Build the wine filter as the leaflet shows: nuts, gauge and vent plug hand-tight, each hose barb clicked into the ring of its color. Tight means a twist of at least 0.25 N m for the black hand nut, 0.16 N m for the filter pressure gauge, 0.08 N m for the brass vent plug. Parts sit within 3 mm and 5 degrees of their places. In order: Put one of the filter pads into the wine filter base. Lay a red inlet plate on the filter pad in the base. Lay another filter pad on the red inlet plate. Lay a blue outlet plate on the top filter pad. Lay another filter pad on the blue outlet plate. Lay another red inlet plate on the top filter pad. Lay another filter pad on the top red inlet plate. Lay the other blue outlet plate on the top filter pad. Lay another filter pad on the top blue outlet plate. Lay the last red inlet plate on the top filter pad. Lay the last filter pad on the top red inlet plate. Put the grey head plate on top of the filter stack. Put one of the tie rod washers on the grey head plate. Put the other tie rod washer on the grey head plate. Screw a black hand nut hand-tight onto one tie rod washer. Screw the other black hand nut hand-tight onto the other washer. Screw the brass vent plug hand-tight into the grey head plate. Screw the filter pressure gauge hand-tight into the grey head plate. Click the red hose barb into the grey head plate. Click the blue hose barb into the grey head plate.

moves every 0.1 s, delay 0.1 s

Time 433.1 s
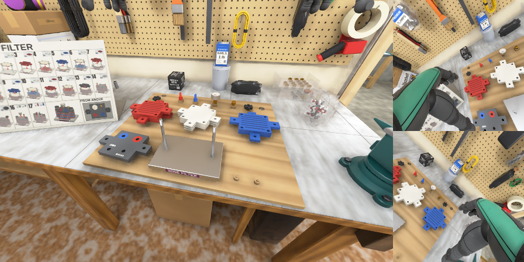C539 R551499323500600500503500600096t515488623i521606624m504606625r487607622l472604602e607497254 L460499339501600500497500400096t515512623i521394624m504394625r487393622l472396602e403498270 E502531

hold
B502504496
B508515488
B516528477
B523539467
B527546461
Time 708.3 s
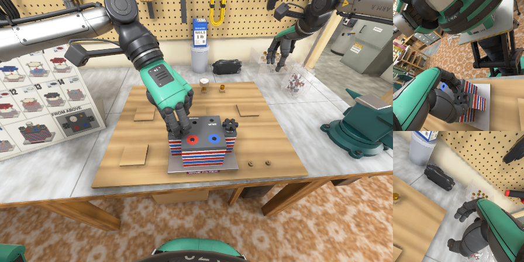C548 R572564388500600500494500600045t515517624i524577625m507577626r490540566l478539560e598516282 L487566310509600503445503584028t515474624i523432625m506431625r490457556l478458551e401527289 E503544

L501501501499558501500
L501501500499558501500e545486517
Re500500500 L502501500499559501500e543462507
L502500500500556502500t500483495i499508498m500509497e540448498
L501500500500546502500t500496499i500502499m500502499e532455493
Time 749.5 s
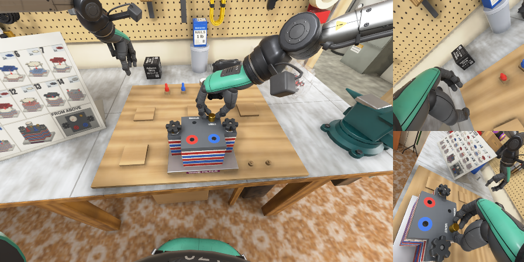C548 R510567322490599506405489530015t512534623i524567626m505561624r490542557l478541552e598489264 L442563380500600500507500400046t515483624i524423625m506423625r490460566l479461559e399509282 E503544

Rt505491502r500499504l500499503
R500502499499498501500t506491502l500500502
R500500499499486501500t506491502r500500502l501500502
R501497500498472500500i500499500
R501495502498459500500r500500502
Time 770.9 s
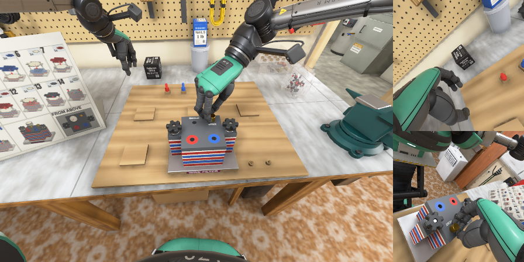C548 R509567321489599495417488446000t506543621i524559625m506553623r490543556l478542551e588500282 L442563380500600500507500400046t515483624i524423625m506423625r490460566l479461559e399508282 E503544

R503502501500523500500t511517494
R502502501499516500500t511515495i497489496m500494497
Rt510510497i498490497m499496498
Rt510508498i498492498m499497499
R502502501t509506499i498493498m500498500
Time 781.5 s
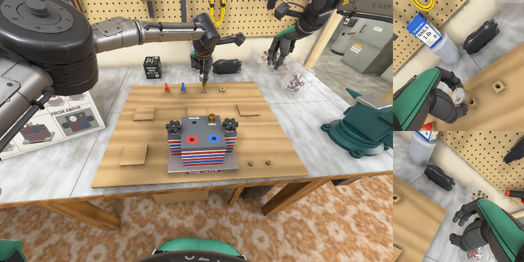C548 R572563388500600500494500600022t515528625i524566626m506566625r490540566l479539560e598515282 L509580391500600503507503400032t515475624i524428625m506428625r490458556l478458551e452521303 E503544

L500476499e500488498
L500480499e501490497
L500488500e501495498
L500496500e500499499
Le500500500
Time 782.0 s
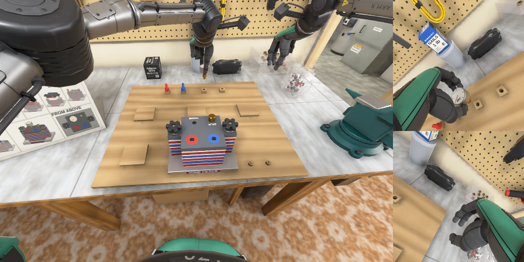C548 R572564388500600500494500600022t515528625i524566626m506566625r490540566l479539560e598515282 L509570391500600503507503400032t515475624i524428625m506428625r490458556l478458551e453517302 E503544

hold
L500499498
L499497492500496500500
L498495485500491500500
L497493474500484500500
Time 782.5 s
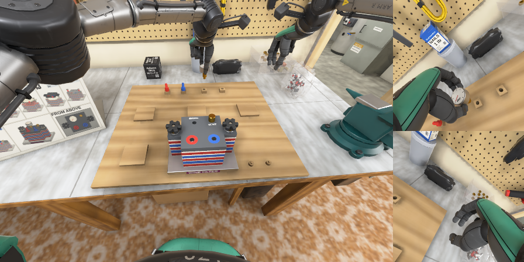C548 R572564388500600500494500600022t515528625i524566626m506566625r490540566l479539560e598515282 L509570389500600503511503401032t515475624i524428625m506428625r490458556l478458551e452516302 E503544

L496490464501478501500e496476492
L494488456501474502500e500473490
L494487451501471502500e504475489
L494487449500469501500e508479490
L494486449500468501500
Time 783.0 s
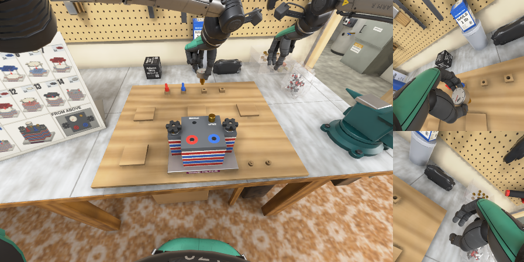C548 R572564388500600500494500600022t515528625i524566626m506566625r490540566l479539560e598515282 L506564368497600505552506415032t515475624i524428625m506428625r490458556l478458551e450504298 E503544

L495486449500468502500
L495487449499469502500
L495487449498469502500e508491493
L494487449498469502500e509489492
L494487449499469502500e511482486
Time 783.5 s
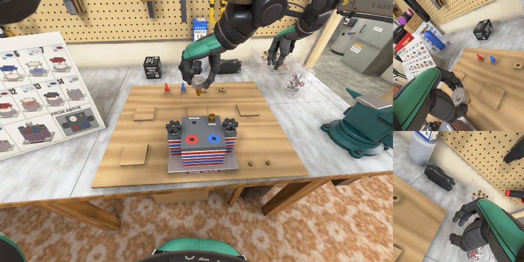C548 R572564388500600500494500600022t515528625i524566626m506566625r490540566l479539560e598515282 L503557341493600502590507458032t515475624i524428625m506428625r490458556l478458551e453496293 E503544

L495487450499469502500e510480484
L496493456498472502500e506487489
L496500465498477501500
L497509479498486501500
L499513492
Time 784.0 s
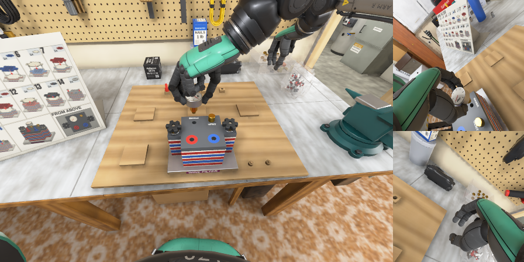C548 R572564388500600500494500600022t515528625i524566626m506566625r490540566l479539560e598515282 L500554319490599497599510504032t515475624i524428625m506428625r490458556l478458551e456489288 E503544

L500511498
hold
Lt504474491r500499500
hold
hold
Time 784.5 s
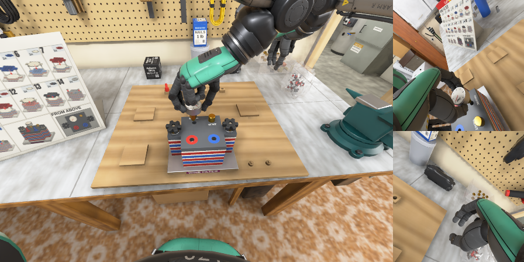C548 R572564388500600500494500600022t515528625i524566626m506566625r490540566l479539560e598515282 L500558318490599496599511506032t516475624i524428625m506428625r490457556l478458551e456490289 E503544

hold
L500502499501500499500e500497497
L500504497e500494495
L500505496501500499500e501494495
L499504497501500499500e501494495
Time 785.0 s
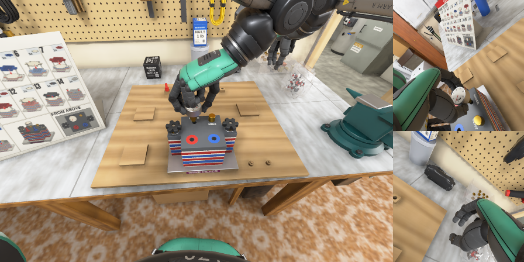C548 R572564388500600500494500600022t515528625i524566626m506566625r490540566l479539560e598515282 L500559317491600497599509506032t517475624i524428625m506428625r490457556l478458551e457489287 E503544

L499503498t502475492m500512496e500496496
hold
hold
L501501500501500501500
L501502500501500502500e502505504
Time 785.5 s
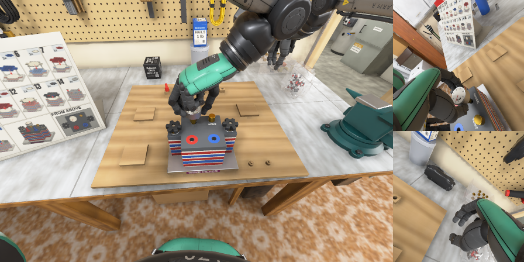C548 R572564388500600500494500600022t515528625i524566626m506566625r490540566l479539560e598515282 L500560316492600498599509506032t517475624i524428625m506428625r490457556l478458551e457488286 E503544

L501504499501500502500t501476492e499509507
L501507500e498509508
L500507500e499506505
hold
hold
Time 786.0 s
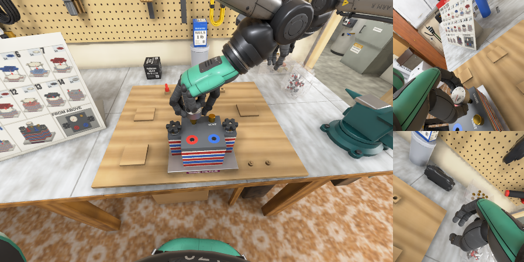C548 R572564388500600500494500600022t515528625i524566626m506566625r490540566l479539560e598515282 L500560317489599499599511507032t516475624i524428625m506428625r490457556l478458551e457490289 E503544

hold
L500502500
L500499500
L500499500
hold
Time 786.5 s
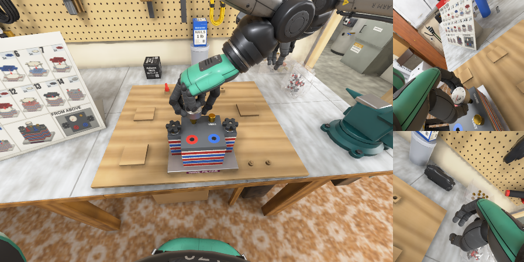C548 R572564388500600500494500600022t515528625i524566626m506566625r490540566l479539560e598515282 L500560316489599499599511506032t516475624i524428625m506428625r490457556l478458551e457490288 E503544

hold
hold
hold
L500501499501501499500
L499503499t501475492e501495496
L499506499501500499500
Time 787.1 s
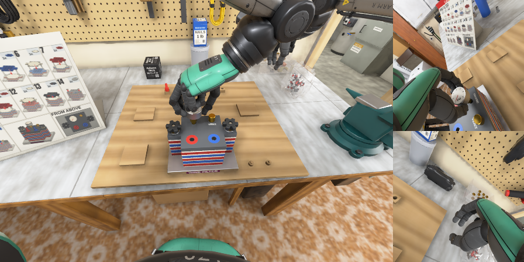C548 R572563388500600500494500600022t515528625i524566626m506566625r490540566l479539560e598515282 L500560316490599499599510506032t516475624i524428625m506428625r490457556l478458551e456490288 E503544

L500508499
hold
hold
hold
L499503501
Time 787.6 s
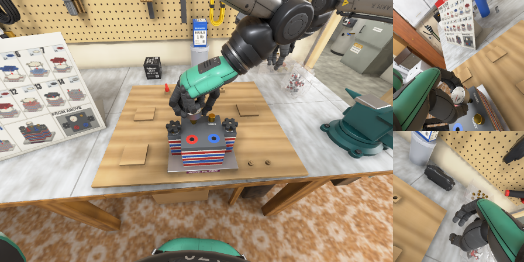C548 R572564388500600500494500600022t515528625i524566626m506566625r490540566l479539560e598515282 L500561316491600501599509506032t516475624i524428625m506428624r490457556l478458551e457489287 E503544

L499500500
L500500500
L500500500
hold
hold
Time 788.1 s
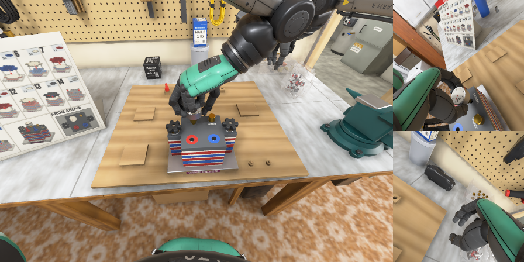C548 R572564388500600500494500600022t515528625i524566626m506566625r490540566l479539560e598515282 L500560316491600500599509506032t516475624i524428625m506428625r490457556l478458551e457488287 E503544

L500502501499500500500
L500503502497500500500
L499504502
L499505502
hold
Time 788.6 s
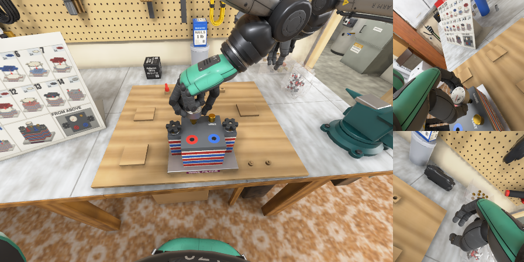C548 R572563388500600500494500600022t515528625i524566626m506566625r490540566l479539560e598515282 L500560317491600498599509506032t515475624i524428625m506428625r490457556l478458551e457489288 E503544

L499504500
L498504499
hold
L500505499
hold
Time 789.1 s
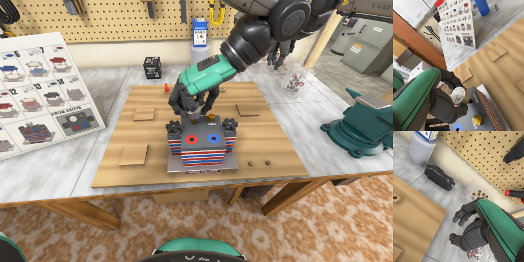C548 R572564388500600500494500600022t515528625i524566626m506566625r490540566l479539560e598515282 L500560317491600498599509506032t515475624i524428625m506428625r490457556l478458551e456489288 E503544

L501504499
L501504500e500505504
L501505501
L500505502
hold
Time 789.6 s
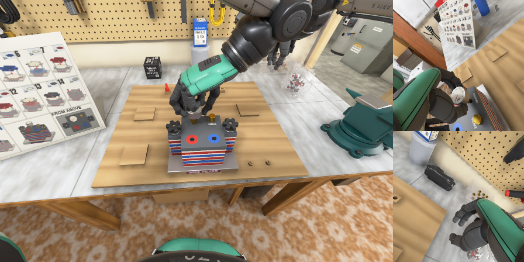C548 R572563388500600500494500600022t515528625i524566626m506566625r490540566l479539560e598515282 L500560317491600498599510506032t515475624i524428625m506428625r490457556l478458551e457490289 E503544

L499505501
L499506500
L500507499
hold
hold
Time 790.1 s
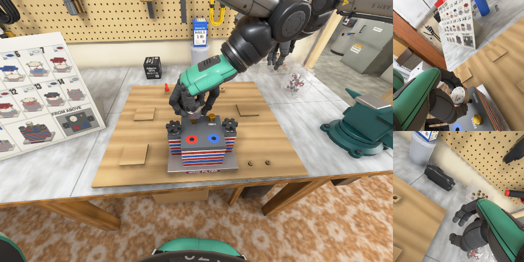C548 R572563388500600500494500600022t515528625i524566626m506566625r490540566l479539560e598515282 L500561317491600498599510506032t515475624i524428625m506428624r490457556l478458551e456490289 E503544

L500507500
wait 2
L500503500
L500500500
L499500500
hold
L500500499
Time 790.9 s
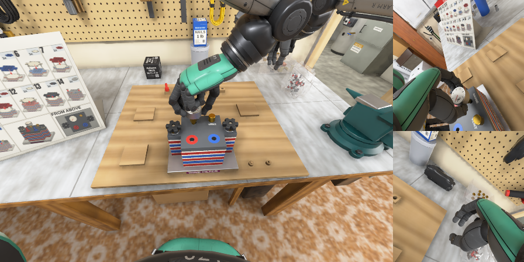C548 R572564388500600500494500600022t515528625i524566626m506566625r490540566l479539560e598515282 L500560317491600498599509506032t515475624i524428625m506428625r490457556l478458551e456490288 E503544

hold
hold
L500502500501500500500
L500504499502500500500e502496496
L500506498e503496496
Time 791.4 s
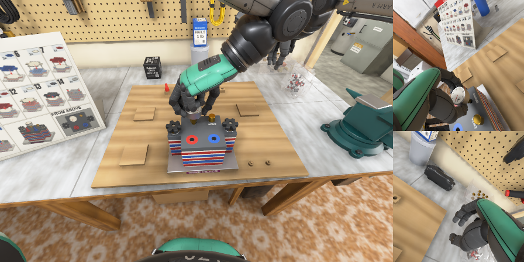C548 R572563388500600500494500600022t515528625i524566626m506566625r490540566l479539560e598515282 L500560317491600499599509506032t515475624i524428625m506428625r490457556l478458551e456490288 E503544

L500508499
L500508500
hold
hold
L500508500
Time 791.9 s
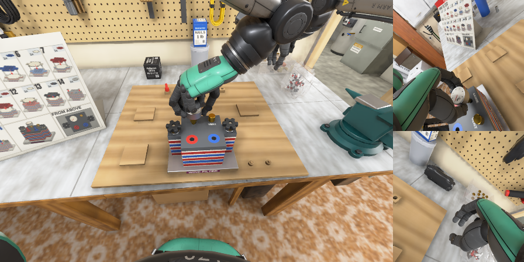C548 R572563388500600500494500600022t515528625i524566626m506566625r490540566l479539560e598515282 L500561317491600500599509506032t515475623i524428625m506428624r490457556l478458551e457489287 E503544

hold
L500504500
L500501500
L499501500
L499501500
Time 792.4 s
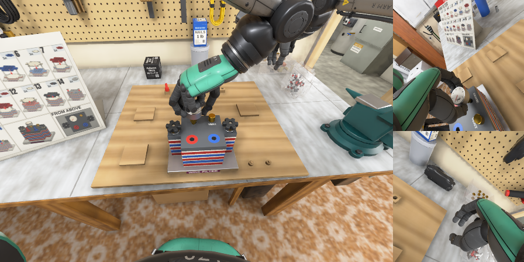C548 R572564388500600500494500600022t515528625i524566626m506566625r490540566l479539560e598515282 L500560316491600499599509506032t515475624i524428625m506428625r490457556l478458551e457489287 E503544

hold
hold
L500503501501500500500
L500505502
L500505502
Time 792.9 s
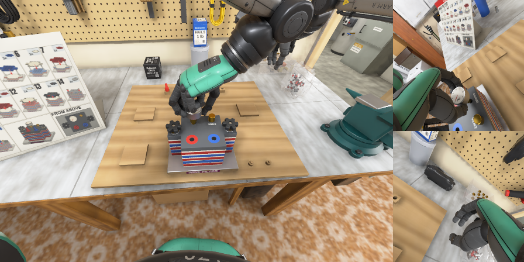C548 R572563388500600500494500600022t515528625i524566626m506566625r490540566l479539560e598515282 L500560317491600500599509506032t515475624i524428625m506428625r490457556l478458551e457489287 E503544

L499505503
L498505502
L497505500
L498505498
L499505497
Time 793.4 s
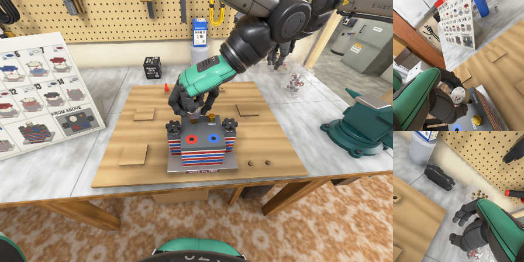C548 R571563388500600500494500600022t515528625i524566626m506566625r490540566l479539560e598515282 L499560317491600500599509506032t515475624i524428625m506428624r490457556l478458551e456489288 E503544

L501505498500500500500
L502505499e501505504
L502505501e501506505
L502505502e502505504
L502505503
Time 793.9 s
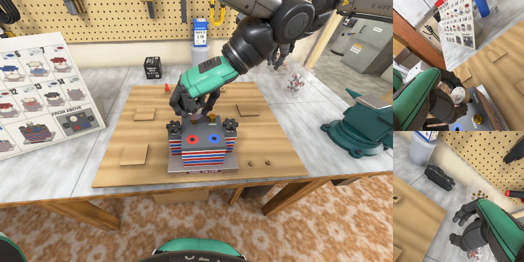C548 R572563388500600500494500600022t515528625i524566626m506566625r490540566l479539560e598515282 L500561317491600501599509506032t515475624i524428625m506428624r490457556l478458551e456490288 E503544

L501505503
L499505502
hold
L499506499
L500508499
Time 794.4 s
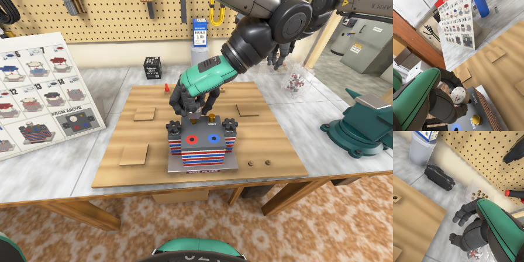C548 R572564388500600500494500600022t515528625i524566626m506566625r490540566l479539560e598515282 L500561317491600501599509506032t515475623i524428625m506428624r490457556l478458551e456490289 E503544

hold
hold
hold
L500503500e501498498
L500500500e502495495
L500500500
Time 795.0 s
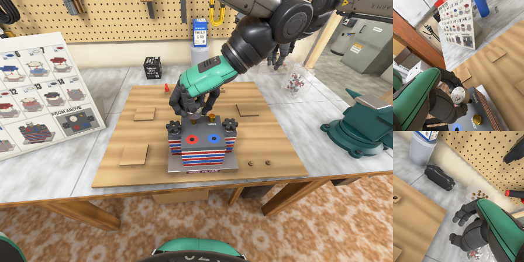C548 R572564388500600500494500600022t515528625i524566626m506566625r490540566l479539560e598515282 L500560317491600501599509506032t515475623i524428625m506428624r490457556l478458551e456489288 E503544

hold
hold
L500501500501500500500
L501502501
L501504501501500499500
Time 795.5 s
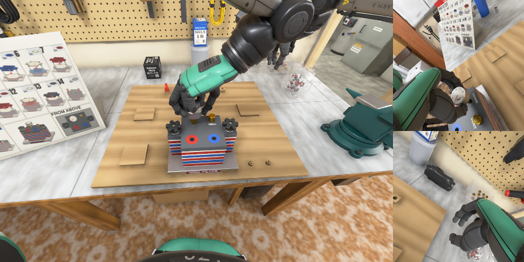C548 R572563388500600500494500600022t515528625i524566626m506566625r490540566l479539560e598515282 L500560317491600501599509506032t515475624i524428625m506428625r490457556l478458551e457488287 E503544

L500506501
L500506500
hold
hold
hold
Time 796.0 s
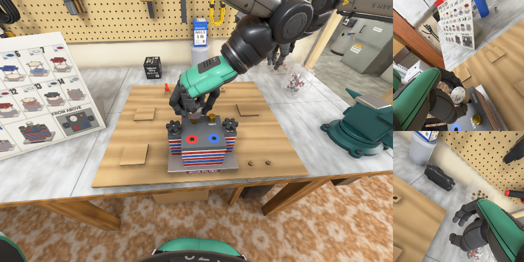C548 R572563388500600500494500600022t515528625i524566626m506566625r490540566l479539560e598515282 L500561317491600502599508506032t515475623i524428625m506428624r490457556l478458551e457488287 E503544

L501502500
L501498500
hold
hold
L500499500
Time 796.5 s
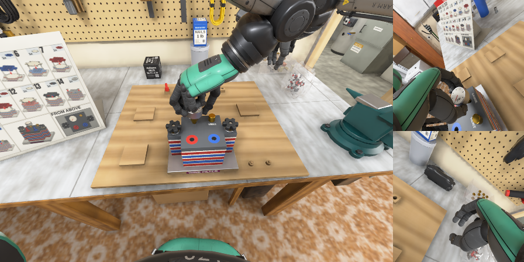C549 R572563388500600500494500600022t515528625i524566626m506566625r490540566l479539560e598515282 L500560317492600502599508506032t515475624i524428625m506428625r490457556l478458551e456488287 E503544

hold
hold
L499499499502500499500e500495496
L499499499503500498500e499491492
L499499499504500497500e498490491
